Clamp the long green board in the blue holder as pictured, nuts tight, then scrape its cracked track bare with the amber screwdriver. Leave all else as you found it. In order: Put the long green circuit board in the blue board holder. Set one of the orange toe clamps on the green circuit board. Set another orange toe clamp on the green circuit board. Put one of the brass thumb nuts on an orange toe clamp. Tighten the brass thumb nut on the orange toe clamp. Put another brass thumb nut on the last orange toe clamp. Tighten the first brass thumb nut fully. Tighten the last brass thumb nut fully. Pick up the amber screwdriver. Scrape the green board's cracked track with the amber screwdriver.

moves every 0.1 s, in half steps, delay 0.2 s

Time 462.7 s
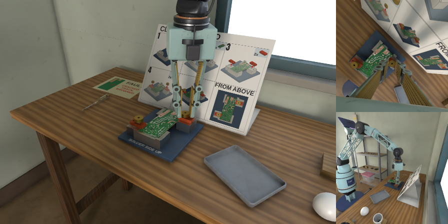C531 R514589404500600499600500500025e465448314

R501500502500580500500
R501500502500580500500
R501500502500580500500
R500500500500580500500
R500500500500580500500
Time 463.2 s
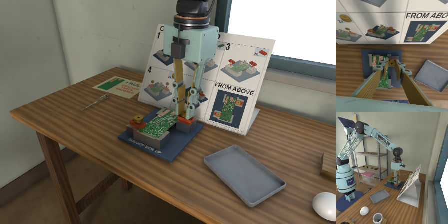C531 R514589404499600500571501430025e465448313

R500500500500580500500
R500500500500582500500
R500500500500582500500
R500500500500580500500
R500500500500580500500
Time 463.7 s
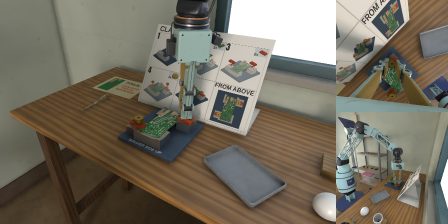C531 R514589404499600501502501400025e465448313

R500500500498580501500
R500500500498580501500
R500500500500582500500
R500500500500582500500
R500500500500580500500
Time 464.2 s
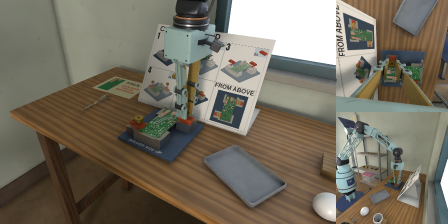C531 R514589404500600501432500427025e465448313

R502500499500578500500
R502500499500580500500
R500500500500580500500
R500500500500568500500
R500500500500536500500
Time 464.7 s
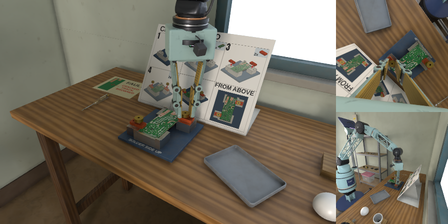C531 R514589405500600500400500495025e465448313

hold
R500500500500502500500
hold
hold
R500500500500500500510
R500500500500500500508
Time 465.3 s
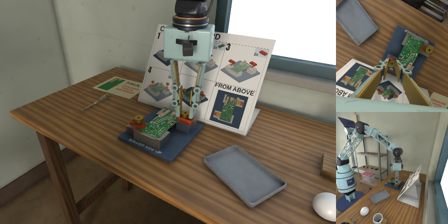C531 R514589405501600500403500526025e465448313

hold
hold
hold
hold
R500500500500466500500
R500500500500432500500
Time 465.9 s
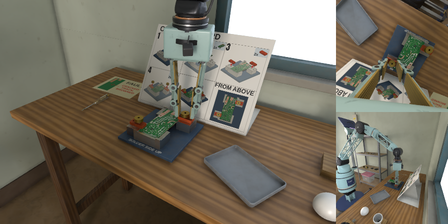C531 R514589405501600500403500526034e465448313

R500500500500420500500
R500500500500420500500
R500500500500418500500
R502500499500418500500
R502500499500420500500
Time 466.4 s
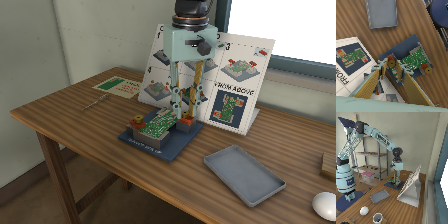C531 R514589405500600501407501463034e465448313

R500500500500420500500
R498500501500420500500
R500500500500420500500
R500500500500420500500
R500500500500420500500
